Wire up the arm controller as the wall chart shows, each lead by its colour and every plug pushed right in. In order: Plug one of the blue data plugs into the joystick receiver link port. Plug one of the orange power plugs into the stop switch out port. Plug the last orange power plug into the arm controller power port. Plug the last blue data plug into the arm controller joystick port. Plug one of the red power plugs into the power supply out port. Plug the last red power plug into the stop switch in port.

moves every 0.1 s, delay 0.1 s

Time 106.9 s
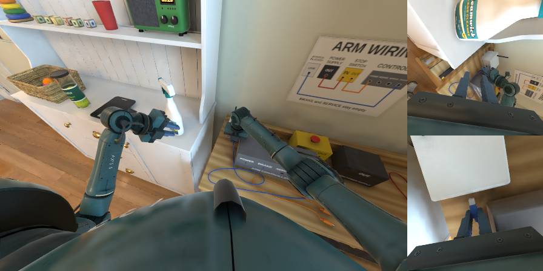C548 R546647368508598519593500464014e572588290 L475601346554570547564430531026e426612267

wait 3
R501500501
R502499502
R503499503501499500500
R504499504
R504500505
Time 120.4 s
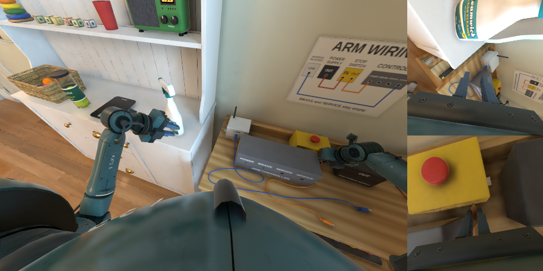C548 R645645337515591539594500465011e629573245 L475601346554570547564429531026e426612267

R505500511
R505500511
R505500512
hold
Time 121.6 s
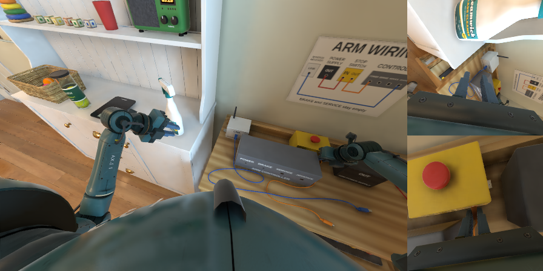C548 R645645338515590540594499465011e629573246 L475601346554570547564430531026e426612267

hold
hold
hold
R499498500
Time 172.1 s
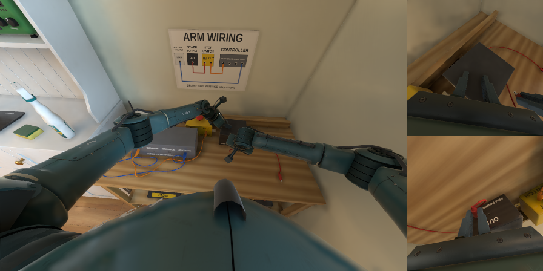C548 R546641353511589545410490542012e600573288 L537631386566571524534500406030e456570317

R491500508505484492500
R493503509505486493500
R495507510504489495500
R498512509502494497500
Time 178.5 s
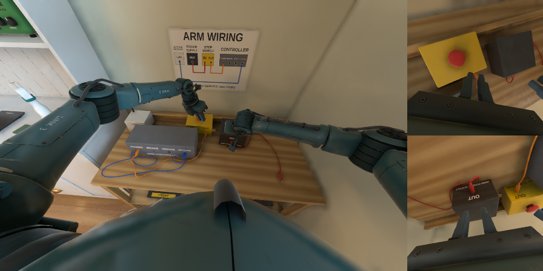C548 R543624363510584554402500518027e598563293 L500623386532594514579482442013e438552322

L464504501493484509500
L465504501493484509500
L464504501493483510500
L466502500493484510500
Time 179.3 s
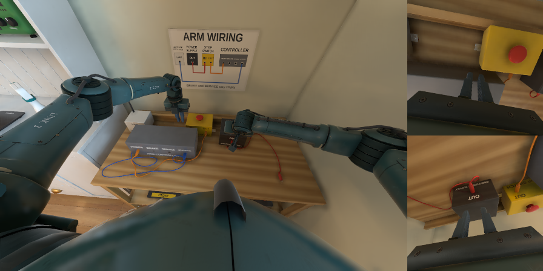C548 R543624363510584554402500518027e598563293 L472625387504600503599497485013e436549322

L491501500498496503500
L496501500499498501500
L498500500
hold
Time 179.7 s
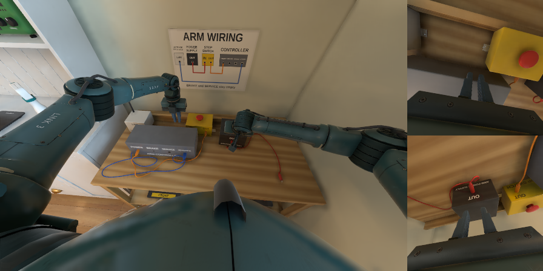C548 R543624363510584554402500518027e598563293 L468626387500600501600500491013e437549322

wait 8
L500503500
L500507500
L500514499
L500518499
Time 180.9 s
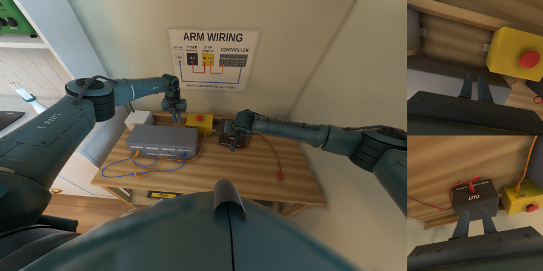C548 R543624363510584554402500518027e598563293 L468627387500600501600500491013e437550322

L500520498499500501500
L500518496
L499512492
L499505489
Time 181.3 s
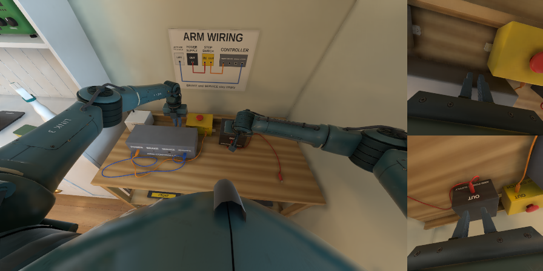C548 R543624363510584554402500518027e598563293 L468635386499600499600501491013e440555321

R499499499 L499501488
L499501485
R500499499 L498501481499499500500
L497501479
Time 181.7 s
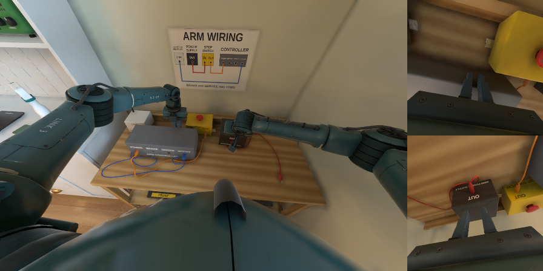C549 R542624363510584554402500518027e598562293 L468636382500600501600500490013e434553320

L496501479
L495501480
L495502480
L495502482
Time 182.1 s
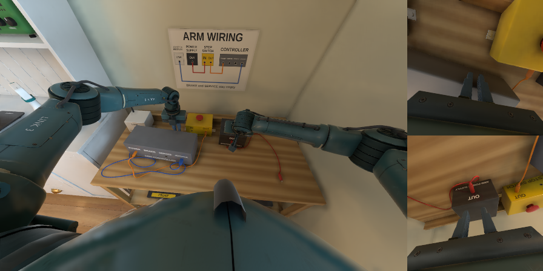C548 R542624363510584554402500518027e598562293 L468635376500600501600500491012e427550320

hold
L496502495
hold
hold
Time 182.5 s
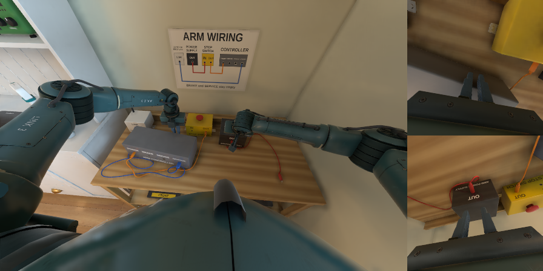C548 R542624363510584554402500518027e598562293 L468636373500600501600500491012e425550319

hold
L497496498
L497488498
L497475499499500500500
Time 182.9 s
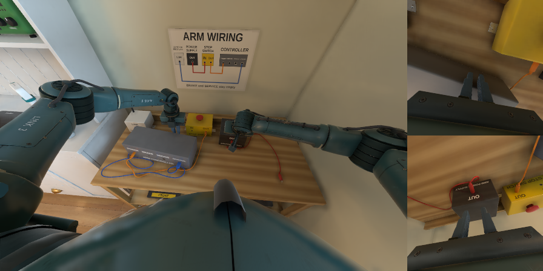C548 R542624363510584554402500518027e598562293 L467635373500600500600500491013e425550319

L499466499499500500500
L500470499
L500481500
L500492500
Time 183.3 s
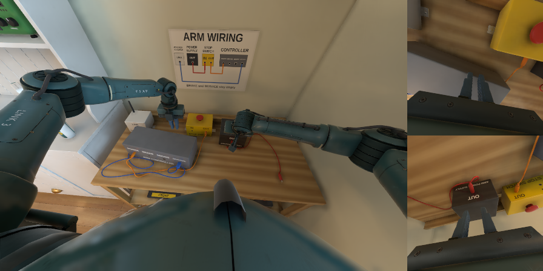C548 R542624363510584554402500518027e598562294 L467624373500600500600500491013e422544319

L500497500
hold
hold
B500501501
B500505510
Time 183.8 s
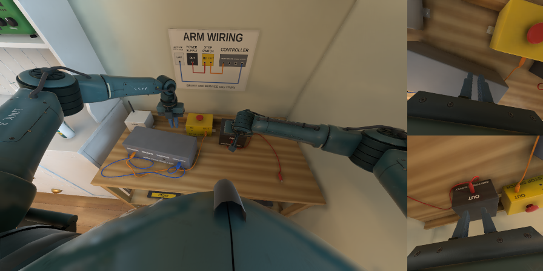C548 R542624363510584554402500518027e598562293 L467622373500600499600500491013e422543319

B501513526
B501521543
B501527555
B501530560
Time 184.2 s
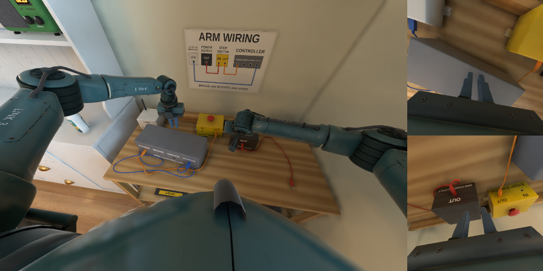C548 R542624363510584554402500518027e601562291 L467622373499600499600501491013e425543320

B501529558
B501525550
B501517536
B500508518
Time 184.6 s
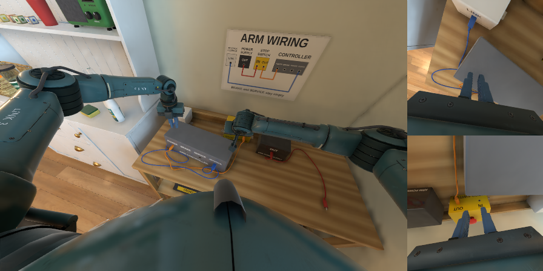C548 R543624363510584554402501518027e601562292 L467622373500600499600500491013e425543320

hold
hold
hold
hold
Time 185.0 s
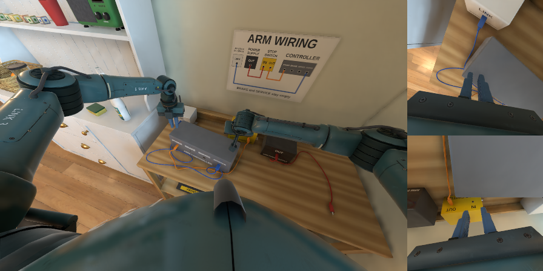C548 R542624363510584554402500518027e598562294 L467622373500600499600500491013e421543319

hold
hold
hold
R506501495499500500503
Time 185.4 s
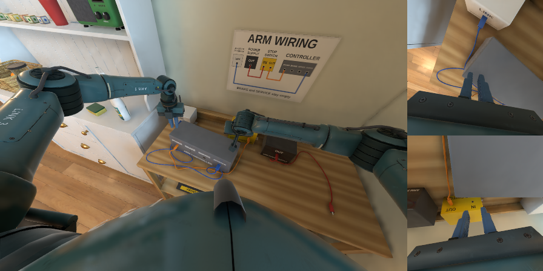C548 R542624363510584554402500518027e598562294 L467622373500600499600500491013e422543319

R514503489497501501500
R526507480494501502500
R535509472491502502500
R542511466490502502500
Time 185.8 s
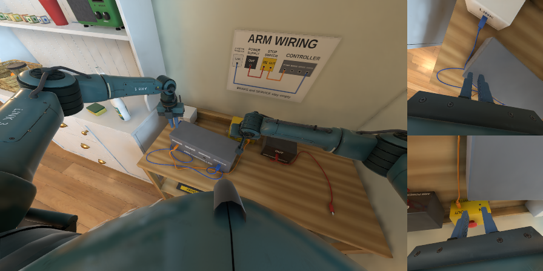C548 R548625358509586550402500519030e604562290 L467622373500600499600500491013e422543319

R544511465489502503500
R545511464489502503500
R544510465489502503500
R544511465489502503500
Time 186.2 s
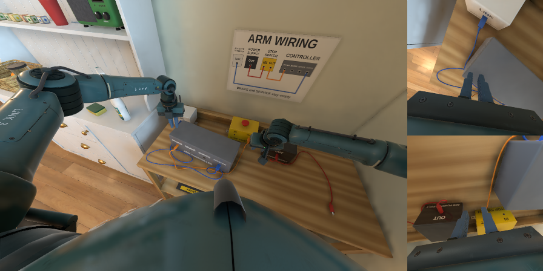C548 R568630342507593535403499522030e618560277 L467622373500600499600500491013e422543319

R545511464489502502500
R545510464489502502500
R544510464489502503500
R545511464489502503500
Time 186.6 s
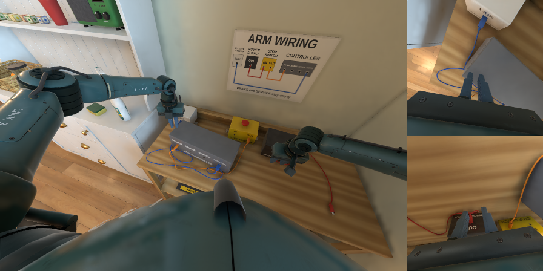C548 R586634327504598520403498525030e628557263 L467622373500600499600500491013e422543319

R545511464489502502500
R545510464489502502500
R544510464489502502500
R545510464489502503500
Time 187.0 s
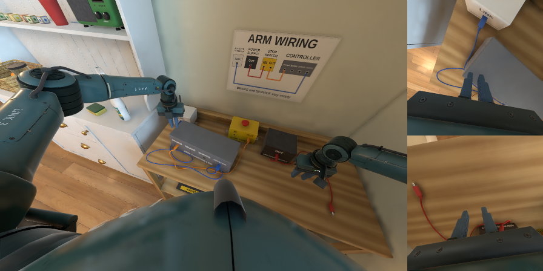C548 R605638311500600505404498528030e634553249 L467622373500600499600500491013e422543319

R545510464489503503500
R544510465489503502500
R542509467490502502500
R536508471491501502500
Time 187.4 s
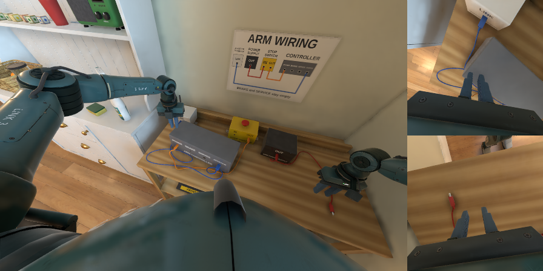C548 R623642296496599490405499532030e636551239 L467622373500600499600500491013e422543319

R529506477493501502500
R519504484495501501500
R512502490497501500500
R506501496
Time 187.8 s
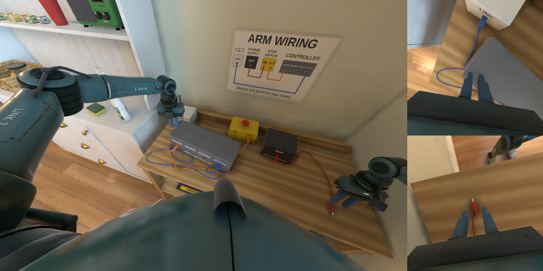C548 R633644288492598481406499534030e637550235 L467622373500600499600500491013e422543319

R502501499
hold
hold
hold
hold
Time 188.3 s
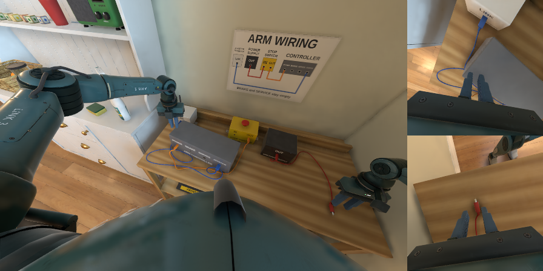C548 R634645287493598480406500534030e637550235 L467622373500600499600500491013e422543319

hold
R498506499
R496512498
R496517498e499503508
R498517499
R499514500
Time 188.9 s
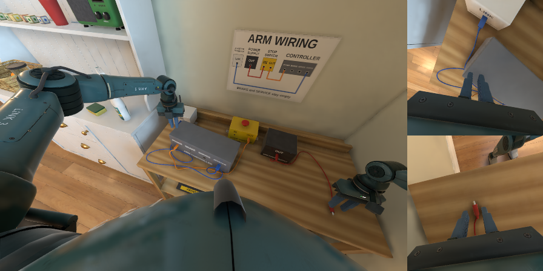C548 R633649286493598480406500534030e637551237 L467622373500600499600500491013e422543319

R499512499
R500508500
R500505500
hold
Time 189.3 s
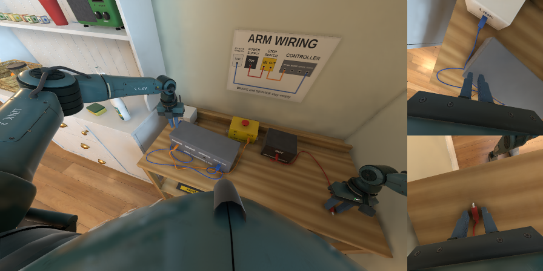C548 R633654286493598480406500534030e636553239 L467622373500600499600500491013e422543319

R500501500
R500500500500500500470
hold
hold
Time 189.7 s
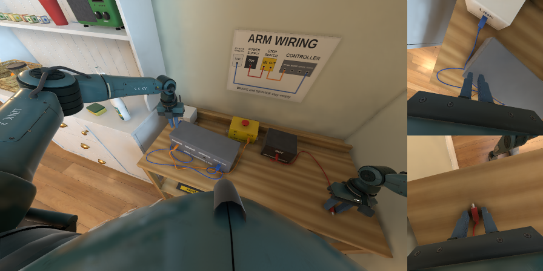C548 R633654286493598480406500534028e636553240 L467622373500600499600500491013e422543319

hold
hold
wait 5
R501500500
hold
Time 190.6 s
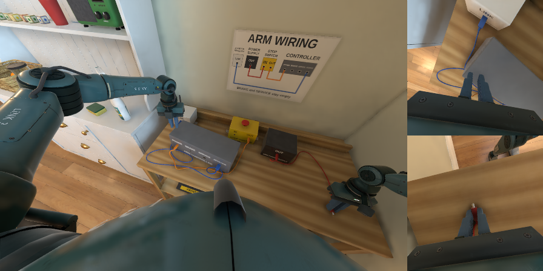C548 R633654286493598480406500534011e636553240 L467622373500600499600500491013e422543319

hold
hold
R500493500
R500486501500501500500
R498479503500503500500
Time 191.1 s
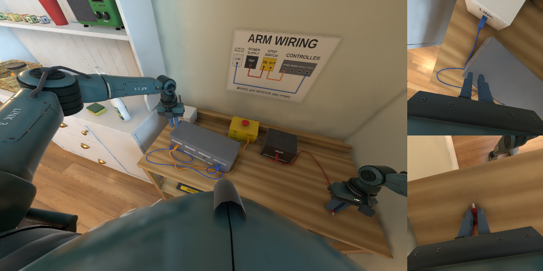C548 R633654286493598480406500534011e636552239 L467622373500600499600500491013e422543319

R494477505500506499500
R488482511500511498500
R484490516501516497500
R481495518501519496500
